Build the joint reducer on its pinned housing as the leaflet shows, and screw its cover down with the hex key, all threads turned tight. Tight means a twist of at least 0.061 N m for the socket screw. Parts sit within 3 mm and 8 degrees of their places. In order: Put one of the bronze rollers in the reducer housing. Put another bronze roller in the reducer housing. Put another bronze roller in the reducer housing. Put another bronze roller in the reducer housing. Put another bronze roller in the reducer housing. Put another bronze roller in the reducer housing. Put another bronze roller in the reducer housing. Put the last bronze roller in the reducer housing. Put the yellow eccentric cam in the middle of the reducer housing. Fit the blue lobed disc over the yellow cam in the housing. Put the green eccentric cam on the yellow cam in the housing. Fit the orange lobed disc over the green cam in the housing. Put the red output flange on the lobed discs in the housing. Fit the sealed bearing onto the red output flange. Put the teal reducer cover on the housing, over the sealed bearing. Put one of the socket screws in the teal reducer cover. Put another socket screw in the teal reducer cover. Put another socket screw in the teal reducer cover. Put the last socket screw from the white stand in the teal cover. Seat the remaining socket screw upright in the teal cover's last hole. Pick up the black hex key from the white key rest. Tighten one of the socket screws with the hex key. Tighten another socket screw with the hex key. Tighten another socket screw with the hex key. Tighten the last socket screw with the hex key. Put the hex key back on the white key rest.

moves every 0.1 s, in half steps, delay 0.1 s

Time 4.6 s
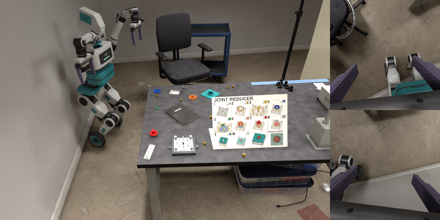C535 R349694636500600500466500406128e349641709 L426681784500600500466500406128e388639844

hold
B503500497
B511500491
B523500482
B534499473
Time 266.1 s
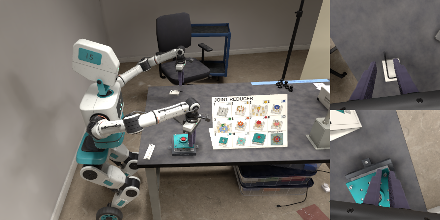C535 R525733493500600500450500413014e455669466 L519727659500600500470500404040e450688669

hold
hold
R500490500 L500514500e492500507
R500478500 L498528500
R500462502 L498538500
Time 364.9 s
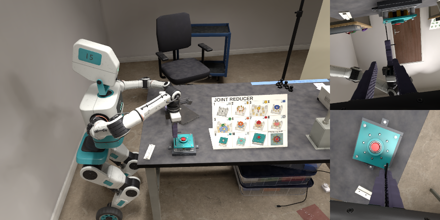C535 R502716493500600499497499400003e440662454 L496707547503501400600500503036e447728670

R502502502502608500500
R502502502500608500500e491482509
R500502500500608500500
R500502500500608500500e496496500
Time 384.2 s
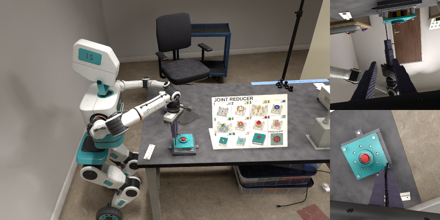C535 R502717493500600500432500427003e438660454 L496707547503501400600500503036e447728670

R500502502500616502500e500496504
R502502500500616502500
R500502500502616500500e502502500
R500502500502616500500
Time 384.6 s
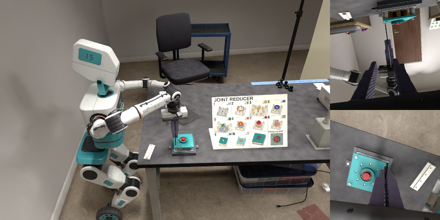C535 R502717493500600500400500507003e438659455 L496708547503500400600500503036e447728670

R500500500500606500500
R500492500500560502500
R500482500500504500500
R500482500500446500500e502500500
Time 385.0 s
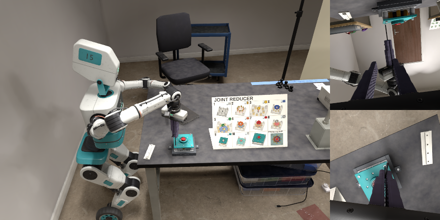C535 R502715493500600500413500550003e437657456 L496708547503501400600500503036e447728670

R500490500500404500500e506510494
R500498500500388500500e509518489
R498502500500386500500
R500502500500386500500e507518491
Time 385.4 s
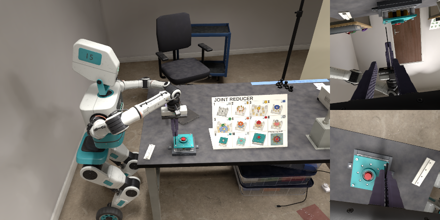C535 R502714493500600500404500473003e439661454 L496708547503501400600500503036e447728670

R500502498500386500500e504508498
R500502500500386500500
R498502500500386500500e508514493
R500502498500386500500
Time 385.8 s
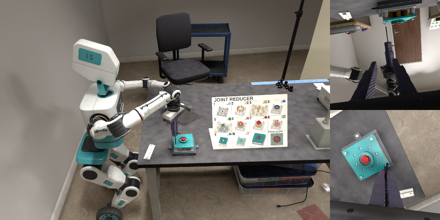C535 R502714493500600500459500409003e441664453 L496708547503501400600500503036e447728670

R500500500500384500500e508514495
R500502500498384498500
R500500500500386498500
R500502498500386500500e506512498
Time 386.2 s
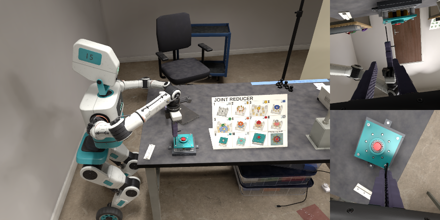C535 R502714493500600500545500411003e442668452 L496708547503501400600500503036e447728670

R502502498500386500500
R502500500500386500500
R500502500500386500500e506512498
R500502500500384498500
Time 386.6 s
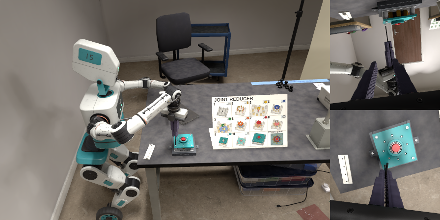C535 R502715493499600500598501478003e444670451 L496708547503501400600500503036e447728670

R500500500500384498500
R500502500498386500500e506510500
R502502500500386500500
R502502502500386500500e500498500
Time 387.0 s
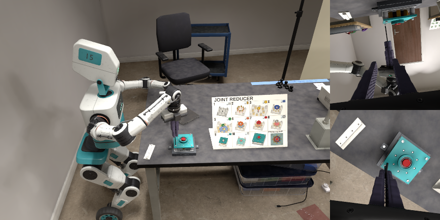C535 R502715493500600500579500562003e446673451 L496707547503501400600500503036e447728670

R500502500500386500500e496492500
R500500502500384498500
R500502500500392498500
R500502500500434500500e502504500
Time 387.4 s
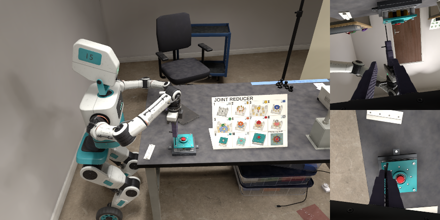C535 R502715493501600500505500600003e446674451 L496708547503501400600500503036e447728670

R500500500
hold
R500500500500500500500
hold
R500502500
R502504500
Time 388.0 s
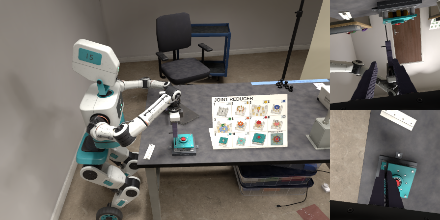C535 R502716493500600500495500600003e446674451 L496708547503501400600500503036e447728670

R502506500
R500508500
hold
hold
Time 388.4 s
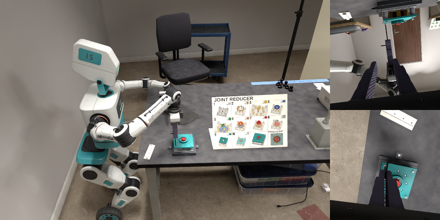C535 R502717493500600500495500600003e446674450 L496708547503501400600500503036e447728670

R500502500500550500500
R500502500500598500500e494490500
R500502500500614500500
R500502500500616500500e492488501
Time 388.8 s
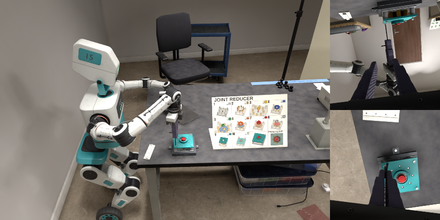C535 R502717493500600500552500585003e445673451 L496708547503501400600500503036e447728670

R500502500502616500500
R498502500502616500500e492488501
R498502500500616502500
R500502502500616502500e494486504
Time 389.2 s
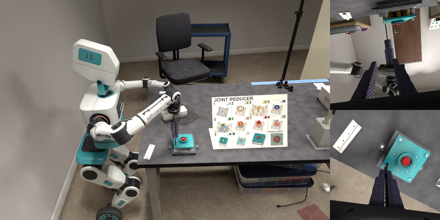C535 R502717493500600500599500513003e443670451 L496708547503501400600500503036e447728670

R500502502500616500500
R500502502500616500500e492484503
R500502500502616500500
R500502500502616500500e490486503
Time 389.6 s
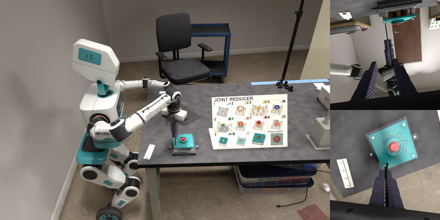C535 R502717493500600500572500431003e442667452 L496707547503500400600500503036e447728670

R500502502502616500500
R500502502500616500500e492484507
R500502502500616500500
R500502502500616500500e491480509
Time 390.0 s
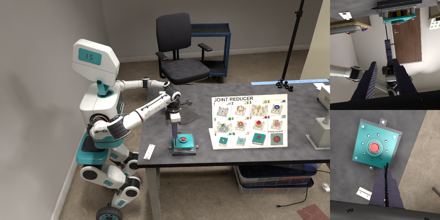C535 R502717493500600500491500400003e440663453 L496708547503500400600500503036e447728670

R502502502502616500500
R502502500502616500500e491482509
R500502500500616500500
R500502500500616500500e498496502
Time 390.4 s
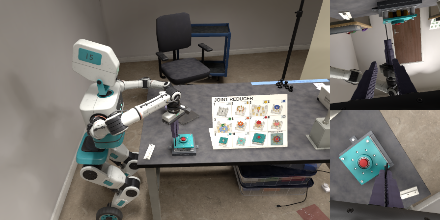C535 R502717493500600500417500444003e438659455 L496708547503501400600500503036e447728670

R500502500500616500500
R502502500502616500500e502502500
R500502500500616500500
R500500500500606500500
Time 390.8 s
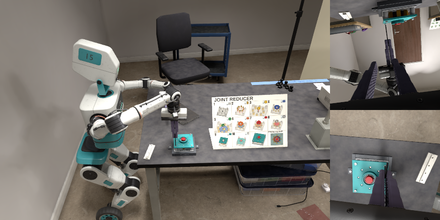C535 R502717493500600500404500530003e438659455 L496708547503501400600500503036e447728670

R500492500500560500500
R500482500500504500500
R500480500500446500500
R500490500500404500500e508510493
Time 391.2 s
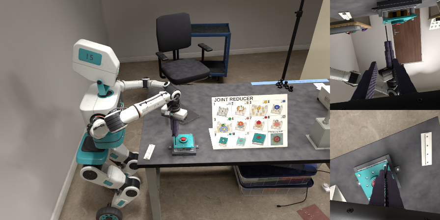C535 R502714493500600500407501537003e438658456 L496707547503500400600500503036e447728670

R500500500500388500500e507514491
R498502500500386500500
R498502500500386500500e508516493
R500502498500386500500e506508498
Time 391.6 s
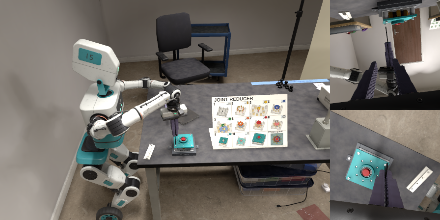C535 R502714493500600500412500453003e439662454 L496708547503501400600500503036e447728670

R500502500500384500500
R500502500500384500500e508514495
R500502498498386500500
R500500500498386500500
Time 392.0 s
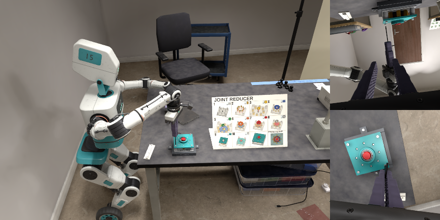C535 R502714493500600500481500402003e441665453 L496708547503501400600500503036e447728670

R500502498500386500500e508514493
R500502498500386500500
R500502500500386498500
R500502500500384500500e506512498
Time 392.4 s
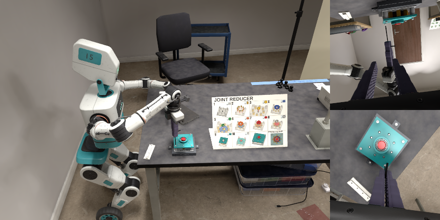C535 R502715493500600500563500423003e443669451 L496708547503501400600500503036e447728670

R502500500500384500500
R502500500500386500500
R500502498500386500500e506512498
R500502500500386498500
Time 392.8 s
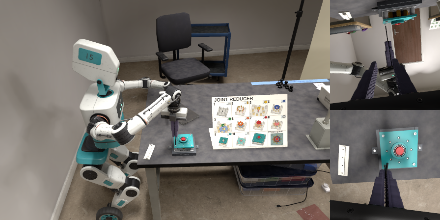C535 R502715493499600500600501500003e445671451 L496708547503501400600500503036e447728670

R500500502500386498500e504510498
R502502500500386500500
R502502500500384500500e500498502
R500502502500384500500e496492500
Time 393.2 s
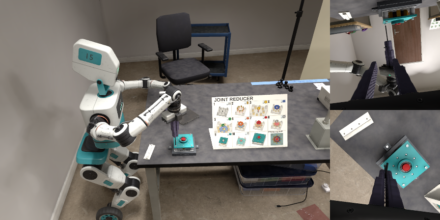C535 R503716493500600500563500577003e445673451 L496708547503501400600500503036e447728670

R498500502500386498500
R500502500500394498500
R502502500500434500500e502506500
R500500500
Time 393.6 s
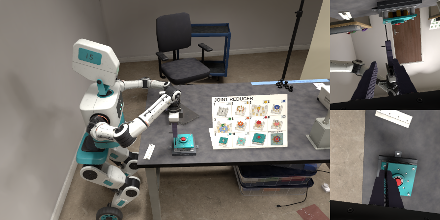C535 R502716493500600500497500600003e446674451 L496708547503501400600500503036e447728670

R500498500500496500500
hold
hold
R500502500
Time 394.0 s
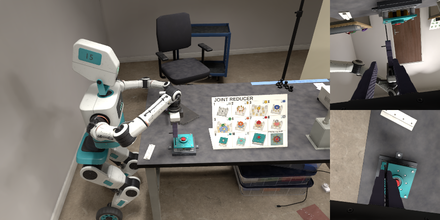C535 R502716493500600500495500600003e446674451 L496708547503501400600500503036e447728670

R500504500
R500506500
R500506500
R500504500
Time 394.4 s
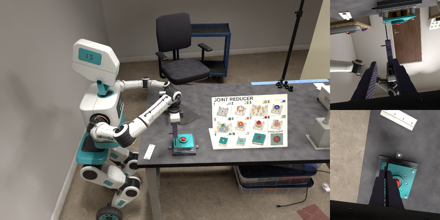C535 R502717493500600500495500600003e446674450 L496708547503501400600500503036e447728670

R500502500
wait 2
R500502500500550500500
R500502500500600500500e494490500
R500502500500616500500
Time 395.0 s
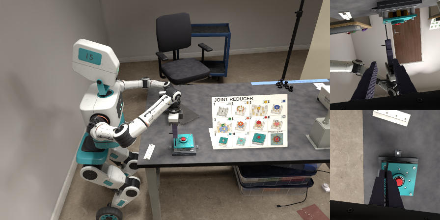C535 R502717493500600500532500595003e445673450 L496708547503501400600500503036e447728670

R500502500500616500500e492486503
R500502500500616500500
R500502500500616500500
R500502500500616502500e492486503
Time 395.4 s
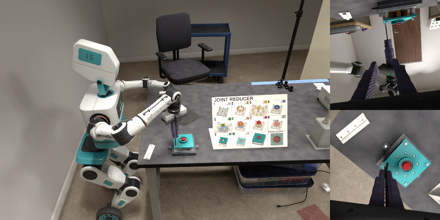C535 R502717493500600500594500534003e444671451 L496708547503501400600500503036e447728670

R500502500502616500500
R498502500500616500500e492486501
R500502502500616500500
R500502502500614500500e492484505
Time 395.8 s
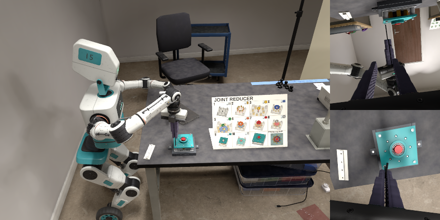C535 R502717493500600500586500448003e442668451 L496707547503501400600500503036e447728670

R500502502502616500500
R500502500502616500500e492484505
R500502502502616500500
R500502502500616500500e493482509
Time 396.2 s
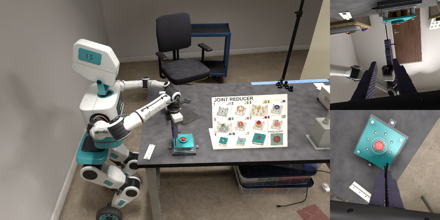C535 R502717493500600500514500401003e440664452 L496708547503500400600500503036e447728670

R502502502500616502500
R502502500502616500500e493482509
R500502500500616500500
R500502502500616500500
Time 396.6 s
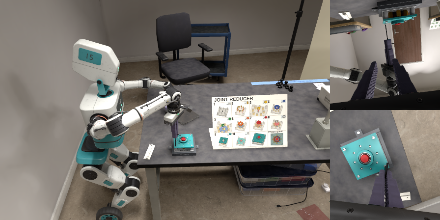C535 R502717493500600500431500427003e439660454 L496707547503501400600500503036e447728670

R502502502500616500500
R502502500500616500500
R502502500502616500500e500504496
R500502500500616500500
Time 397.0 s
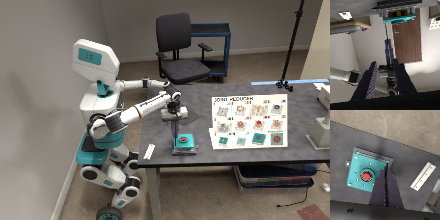C535 R502717493500600500400500508003e438659455 L496708547503500400600500503036e447728670

R500500500500606500500
R500490500500560500500
R500482500500504500500
R500486500500446500500
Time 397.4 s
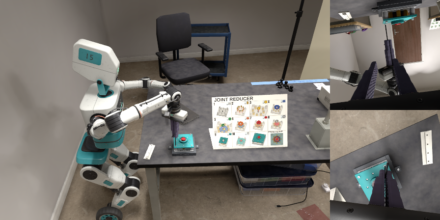C535 R502715493500600500414500551003e438657456 L496708547503501400600500503036e447728670

R500502500500406500500e507516489
R500506500500392500500
R498502500500388500500e507518491
R498502500500388500500
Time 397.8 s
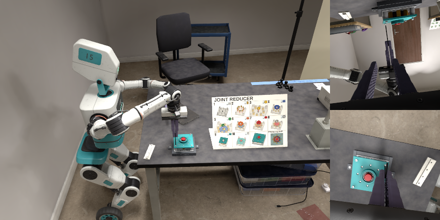C535 R502715493500600500403500475003e439661454 L496708547503501400600500503036e447728670

R500500498500388500500e504510496
R500500498500388500500
R500500500500388500500e506510496
R500502500500388500500
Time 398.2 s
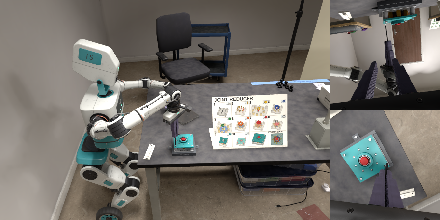C535 R502716493500600500456500410003e441664453 L496707547503501400600500503036e447728670

R500502500500396500500
R500502500500436500500
R500500500
hold
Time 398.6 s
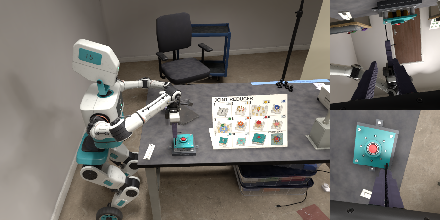C535 R502716493500600500505500400003e442667452 L496708547503501400600500503036e447728670

hold
R500502498
hold
R500506500
R500508500
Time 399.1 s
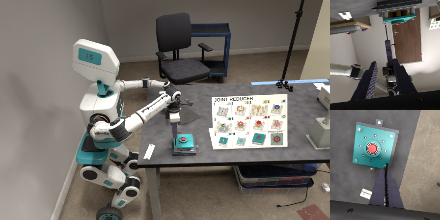C535 R502716493500600500504500400003e442667452 L496708547503501400600500503036e447728670

R500506500
hold
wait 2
R500502500500526500504e494490502
R500502500500554500500
